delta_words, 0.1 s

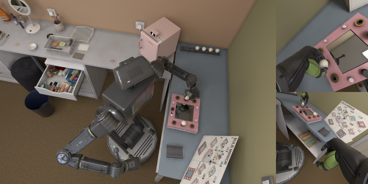R -28 1322 239, -2 96 27, 98 -4 18, 26, tips 15 18 124, 15 75 126, 6 43 74, -10 40 66, -21 39 59. L 390 1351 715, -36 93 8, -91 -36 20, 30, tips 16 -24 124, 23 -68 124, 6 -69 124, -10 -40 64, -21 -39 58. Base. Camera 1441, 0 87 49, 100 0 0

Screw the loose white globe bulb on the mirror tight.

R right 0 tipaway 0 close 1t500500500i500500500m500500500r500500500l499500500 L down 1 near 1 cw 28 close 16t500484496i500506499m500506498r500500497l501500498 B500500500
